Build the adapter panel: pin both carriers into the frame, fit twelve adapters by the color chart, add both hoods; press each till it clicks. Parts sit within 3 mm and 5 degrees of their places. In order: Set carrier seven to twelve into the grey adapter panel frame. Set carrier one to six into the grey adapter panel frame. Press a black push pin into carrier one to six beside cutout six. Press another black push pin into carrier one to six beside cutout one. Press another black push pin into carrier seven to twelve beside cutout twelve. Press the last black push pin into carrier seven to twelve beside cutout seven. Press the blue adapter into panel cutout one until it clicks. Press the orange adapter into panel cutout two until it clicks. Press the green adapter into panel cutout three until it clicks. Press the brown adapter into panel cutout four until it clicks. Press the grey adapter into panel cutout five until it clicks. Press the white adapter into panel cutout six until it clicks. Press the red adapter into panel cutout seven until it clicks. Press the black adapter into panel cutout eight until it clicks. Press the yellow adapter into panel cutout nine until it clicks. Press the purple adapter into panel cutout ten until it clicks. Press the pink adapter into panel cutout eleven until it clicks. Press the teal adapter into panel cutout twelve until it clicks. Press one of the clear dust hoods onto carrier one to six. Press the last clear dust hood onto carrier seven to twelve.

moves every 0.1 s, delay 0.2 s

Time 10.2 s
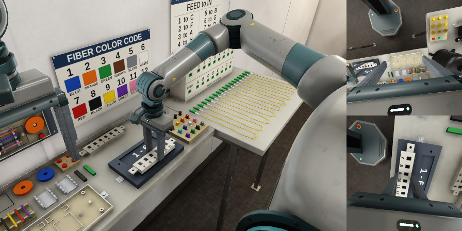C534 R485647405500600500423500563044e552551449 L444579320500600500435500424128e423524239

R501506500
hold
hold
hold
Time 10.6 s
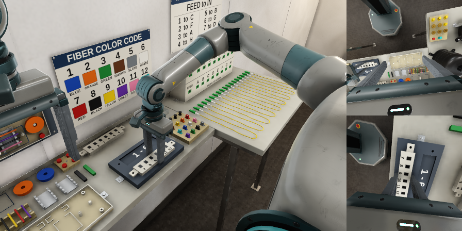C534 R485650405500600500423500563044e552552449 L444579320500600500435500424128e423524239

hold
R501499500
hold
hold
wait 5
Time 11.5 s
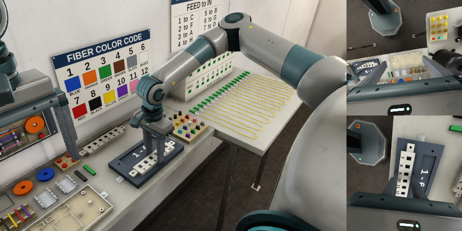C534 R485650405500600500423500563044e552552449 L444579320500600500435500424128e423524239

R501499500500500500511
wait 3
R502498499
R502494499
R499490501
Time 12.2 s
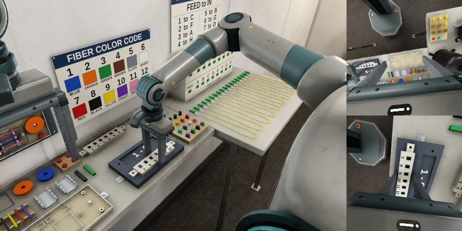C534 R485650406500600500423500563055e552552449 L444579320500600500435500424128e423524239

R486486508
R471486516500500501534
R457490523501499501500
R449495527
